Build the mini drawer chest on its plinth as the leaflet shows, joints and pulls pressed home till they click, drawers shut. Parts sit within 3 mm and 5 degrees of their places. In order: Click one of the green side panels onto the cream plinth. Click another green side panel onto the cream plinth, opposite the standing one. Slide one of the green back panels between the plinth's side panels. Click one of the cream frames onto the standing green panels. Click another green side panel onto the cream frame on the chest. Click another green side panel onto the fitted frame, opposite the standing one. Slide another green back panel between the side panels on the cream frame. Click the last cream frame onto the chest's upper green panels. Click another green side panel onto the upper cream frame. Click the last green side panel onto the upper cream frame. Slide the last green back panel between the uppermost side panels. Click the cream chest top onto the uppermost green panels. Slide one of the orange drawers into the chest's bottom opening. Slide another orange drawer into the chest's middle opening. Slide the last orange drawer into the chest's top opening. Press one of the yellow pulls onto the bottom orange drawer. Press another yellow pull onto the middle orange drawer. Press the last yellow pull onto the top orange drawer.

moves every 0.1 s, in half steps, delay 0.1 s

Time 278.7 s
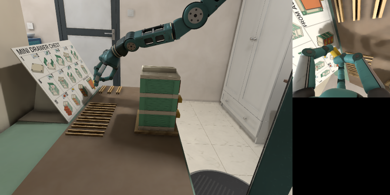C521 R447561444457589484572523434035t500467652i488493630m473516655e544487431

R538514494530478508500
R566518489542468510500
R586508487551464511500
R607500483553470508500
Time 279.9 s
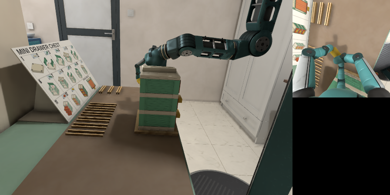C521 R503553437464588532585545472035t500466652i488493630m473516655e604508422

R612444493495536497500
R610444485487536499500
R606446471476538505500
R589452445464538511500
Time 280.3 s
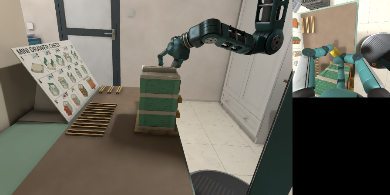C521 R527542435474590536575542450035t500466652i488493630m473516655e617506428

R569462420449534517500
R536476396440528521500
R508486385440522521500
R492494380441516519500
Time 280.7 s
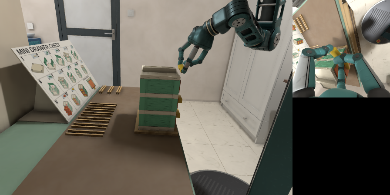C521 R541534422469594516558532425035t500466652i488493630m473516655e619504437

R487502386445512515500
R485514418460508509500
R487522451475506504500
R491518476
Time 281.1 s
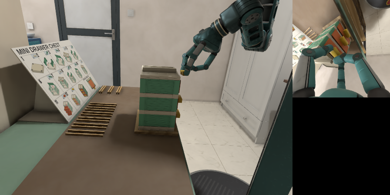C521 R538534396455588482546505411035t500466652i488493630m473516655e614505437

hold
hold
hold
hold
hold
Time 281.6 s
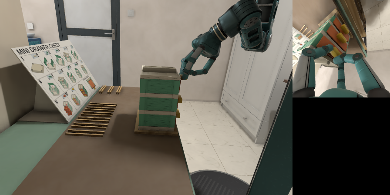C521 R537536393455587478544501410035t500466652i488493630m473516655e613505436

hold
R495502501495500501500
R492504502493500500500
R495502501
R497500501497500501500
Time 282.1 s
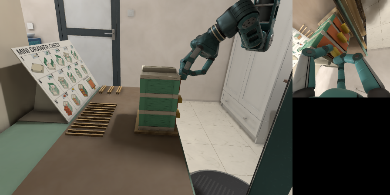C521 R536536393455586476544498410035t500466652i488493630m473516655e614505437

R494502499
R493504500500500500500
R494506499
R498508499
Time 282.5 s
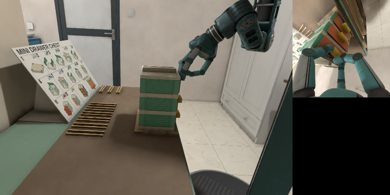C521 R535537393455586475544498410035t500467652i488493630m473516655e615505436

R500506496
R500504493503498499500
R498502492512498500500
R499502495522500501500
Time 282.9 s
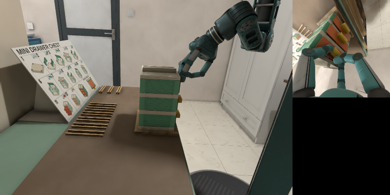C521 R535538392455586476545499411035t500467652i488493630m473516655e614505436

R499502495525500501500
R500504496523500500500
R501504498518500501500
R500504500512500500500
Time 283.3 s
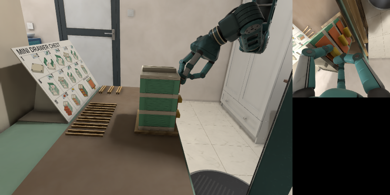C521 R535539392454589491545514412035t500467652i488493630m473516655e608507432

hold
R500500500503500499500
hold
hold
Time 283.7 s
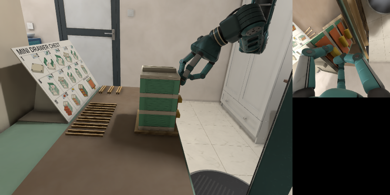C521 R535539392455589495545518412035t500467652i488493630m473516655e607507431

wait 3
R500506500
R500512500
R500514500
R500514500
